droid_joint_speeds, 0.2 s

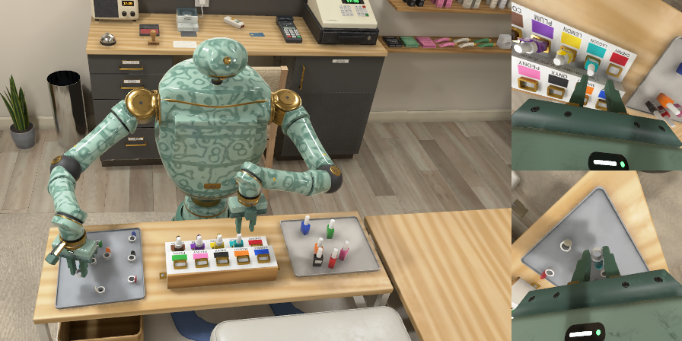R joints 52 51 -32 85 107 -130 -98, 525 -408 63, 2 0 -100, -34 -94 0, 22. L joints 79 23 -70 109 128 -137 -40, 438 87 120, 0 0 -100, -14 99 0, 32. Torso joints 318. Base. Camera 1553 -163 1268, -76 18 -62, 15 98 9

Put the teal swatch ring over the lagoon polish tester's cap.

[0.20, -0.02, -0.35, 0.58, 0.43, -0.26, 0.78, 1.00, 0.03, 0.52, 0.16, 0.12, 0.17, -0.05, 0.24, 0.71, 0.008, 0.000, 0.000, 0.00]
